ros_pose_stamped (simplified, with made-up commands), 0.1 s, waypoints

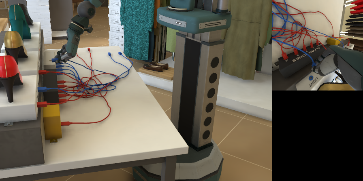R 734 17 170, 55 -56 -62, 27 82 -51, 1, tips 16 35 124, 17 57 126, 7 45 63. Base. Camera 1215 1303 628, -52 -75 -41, -83 56 2
pose: {position: {x: 0.7337, y: 0.0166, z: 0.1701}, orientation: {x: 0.043, y: 0.899, z: -0.297, w: 0.317}}
gripper: {position: 0.0009}
thumb: {thumb_x: 0.0157, thumb_y: 0.0350, thumb_z: 0.1240}
index: {index_x: 0.0166, index_y: 0.0572, index_z: 0.1257}
middle: {middle_x: 0.0066, middle_y: 0.0447, middle_z: 0.0625}
base: {forward: 0.0000, left: 0.0000, turn_left: 0.000}

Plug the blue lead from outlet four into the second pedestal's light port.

pose: {position: {x: 0.7575, y: 0.0148, z: 0.1646}, orientation: {x: 0.048, y: 0.900, z: -0.295, w: 0.318}}
gripper: {position: 0.0000}
thumb: {thumb_x: 0.0173, thumb_y: 0.0517, thumb_z: 0.1181}
index: {index_x: 0.0184, index_y: 0.0404, index_z: 0.1189}
middle: {middle_x: 0.0066, middle_y: 0.0447, middle_z: 0.0634}
base: {forward: 0.0002, left: 0.0000, turn_left: -0.001}
